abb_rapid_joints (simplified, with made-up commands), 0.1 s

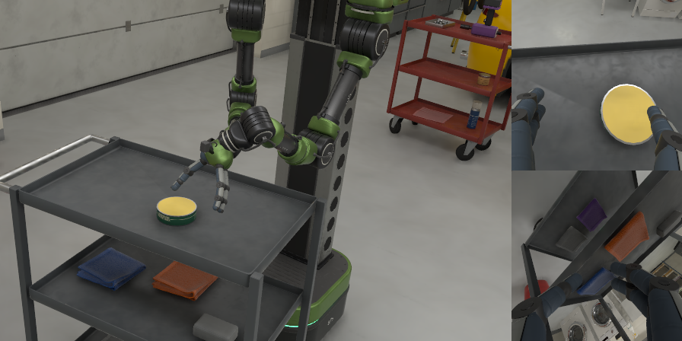R joints -29 -24 113 -30 -85 -15, 406 -138 642, 69 15 -71, 35 79 50, 36, tips 0 -27 146, 12 26 147, -12 26 147. L joints -3 30 94 40 -87 87, 742 117 915, 61 -3 -79, -6 -100 0, 126, tips 0 75 145, 12 -74 147, -12 -74 147. Torso joints 495. Camera 1776 926 1637, -76 -47 -44, -56 82 8
T_ROB_R: MoveAbsJ [-28.6,-24.3,113.3,-30.0,-84.6,-15.5], v10, fine, tool0;
T_ROB_R: g_MoveTo 35.7;
T_ROB_R: Set_thumb [0.0,-27.2,145.6];
T_ROB_R: Set_index [11.5,25.6,146.8];
T_ROB_R: Set_middle [-11.5,25.6,146.8];
T_ROB_L: MoveAbsJ [-2.7,30.5,93.5,40.4,-87.5,86.7], v10, fine, tool0;
T_ROB_L: g_MoveTo 126.1;
T_ROB_L: Set_thumb [0.0,75.2,145.4];
T_ROB_L: Set_index [11.5,-74.1,146.5];
T_ROB_L: Set_middle [-11.5,-74.1,146.5];
Set_torso [494.8];

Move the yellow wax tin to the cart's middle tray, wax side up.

T_ROB_R: MoveAbsJ [-28.6,-24.3,113.2,-30.0,-84.5,-15.5], v10, fine, tool0;
T_ROB_R: g_MoveTo 36.2;
T_ROB_R: Set_thumb [0.0,-27.0,146.2];
T_ROB_R: Set_index [11.5,26.0,146.9];
T_ROB_R: Set_middle [-11.5,26.0,146.9];
T_ROB_L: MoveAbsJ [-2.7,30.4,93.5,40.4,-87.4,86.7], v10, fine, tool0;
